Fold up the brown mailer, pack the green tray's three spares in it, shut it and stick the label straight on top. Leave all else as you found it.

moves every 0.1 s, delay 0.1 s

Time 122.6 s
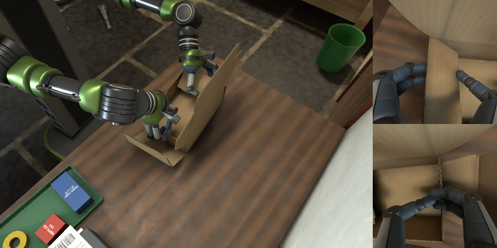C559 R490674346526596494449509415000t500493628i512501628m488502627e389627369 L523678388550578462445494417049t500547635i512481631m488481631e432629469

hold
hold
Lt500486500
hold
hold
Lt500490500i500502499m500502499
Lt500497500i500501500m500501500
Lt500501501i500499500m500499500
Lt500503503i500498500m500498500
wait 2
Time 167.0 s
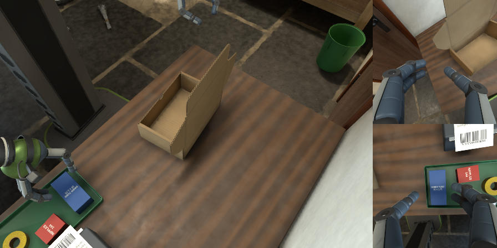C559 R426660304528595488437510423064t500459646i512540647m488539647e371596377 L517628418555564446417541463035t500527645i512475647m488474647e418596474

R498538499
R498538499
R498535500
R498529501
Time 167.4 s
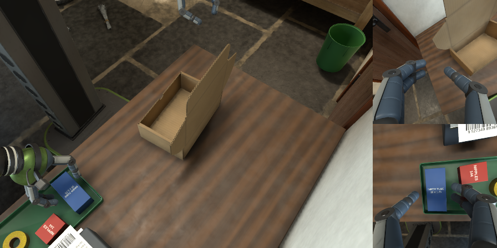C559 R426671303528595489437510423064t500459646i512540647m488539647e372596375 L517628418555564446417541463035t500527645i512475647m488474647e418596474

R499524501
R499516501
hold
hold
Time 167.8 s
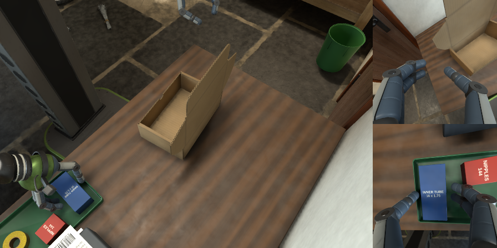C559 R425679303529595489437510423064t500459646i512540647m488539647e373596372 L517628418555564446417541463035t500527645i512475647m488474647e418596474

Rt500504500i500496500m500496500
Rt500505500i500495500m500495500
Rt500505500i500495500m500495500
Rt500505500i500495500m500495500
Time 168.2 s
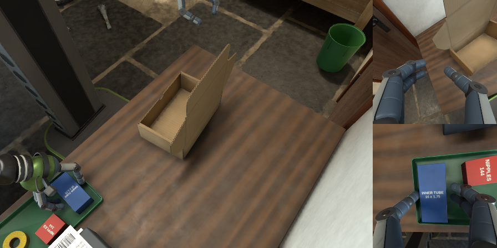C559 R425680303528595488437510423058t500462646i512537647m488537647e373596372 L517628418555564446417541463035t500527645i512475647m488474647e418596474

Rt500505500i500495500m500495500
Rt500505500i500495500m500495500
Rt500505500i500495500m500495500
Rt500501500i500499500m500499500
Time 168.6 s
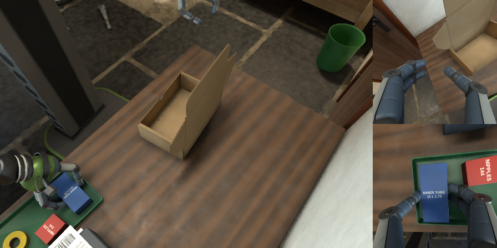C559 R425680303528595488437510423048t500467646i512532647m488532647e373596372 L517628418555564446417541463035t500527645i512475647m488474647e418596474

Rt500507498i500496499m500496499
Rt500512497i500492498m500491498
Rt500515496i500489498m500489498
hold
Rt500514496i500488497m500488497
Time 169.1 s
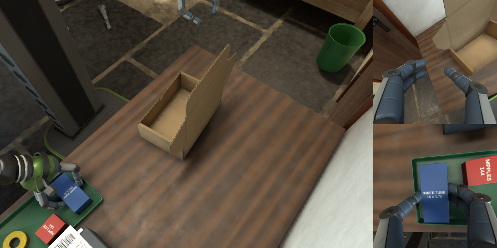C559 R425680303528595488437510423045t500469645i512531646m488531647e373596372 L517628418555564446417541463035t500527645i512475647m488474647e418596474

Rt500514497
hold
hold
hold
hold
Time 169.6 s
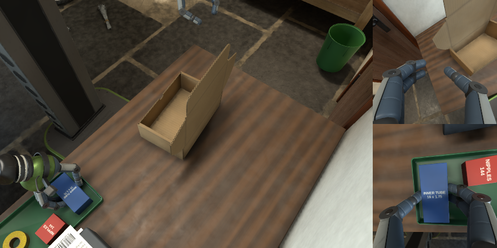C559 R425680303528595488436510423045t500469645i512531646m488531646e373596372 L517628418555564446417541463035t500527645i512475647m488474647e418596474

hold
R500498500
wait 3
R499489501
R499478501
R500463502
R504453505
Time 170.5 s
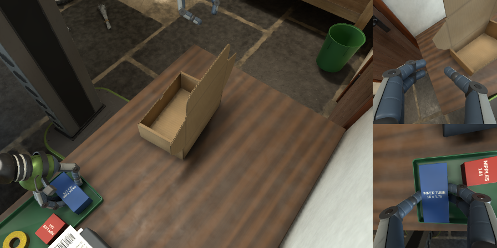C559 R425677303528595488436510423045t500469645i512531646m488531646e372596373 L517628417555564446417541463035t500527645i512475647m488474647e418596474

R515452515500499500500
R527457525500498500500
R539469536500497499500
R546480542500497499500
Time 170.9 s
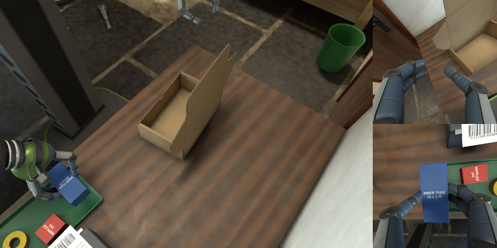C559 R429664306528595488437509423045t500469645i512531646m488531646e371596378 L517628418555564446417541463035t500527645i512475647m488474647e418596474

R549488545500497499500
R550492546500497499500
R551493546500497499500
R551494547501497499500
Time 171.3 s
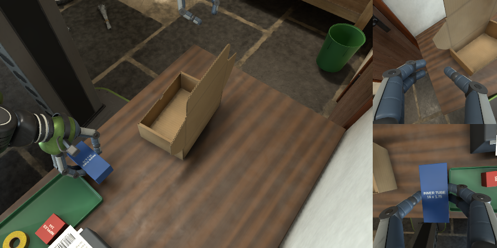C559 R444659319529595489439509421045t500469645i512531646m488531646e368596381 L517628418555564446417541463035t500527645i512475647m488474647e418596474

R551494547501496499500
R551494547
R551494547500496499500
R552494547
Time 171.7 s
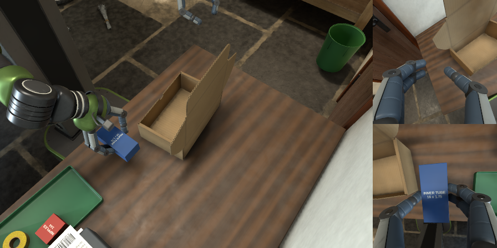C559 R460657333529595490442510419045t500469645i512531646m488531646e368596380 L517628418555564446417541463035t500527645i512475647m488474647e418596474

R552495547500496499500
R552495547
R552496546500496500500
R551497547
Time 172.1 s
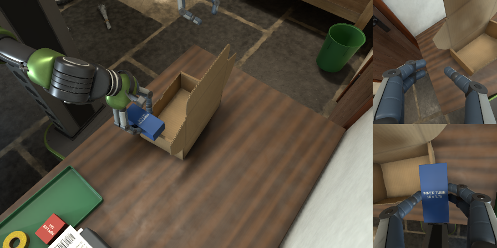C559 R476656347530595491445509417045t500469645i512531646m488531646e373596376 L517628418555564446417541463035t500527645i512475647m488474647e418596474

R551499547501496500500
R550500546
R547500543501497499500
R542500539500497499500
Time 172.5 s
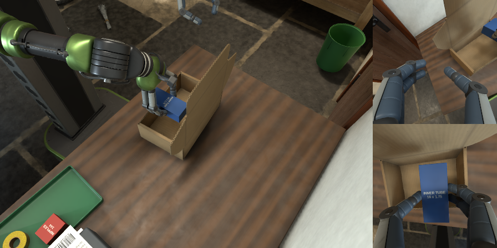C559 R492655361529595492448509415045t500469645i512531646m488531646e383595374 L517628418555564446417541463035t500527645i512475647m488474647e418596474

R534500532
R526500524500498499500
R516499515
hold
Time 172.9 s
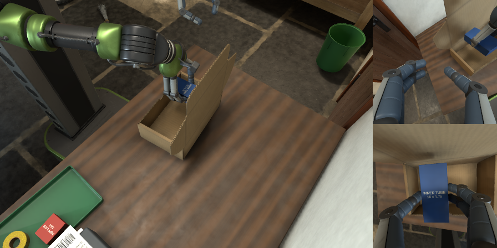C559 R504656372530595493450509414045t500469645i512531646m488531646e394594374 L518628418555564446417541463035t500527645i512475647m488474647e417596474

hold
hold
hold
R499510500
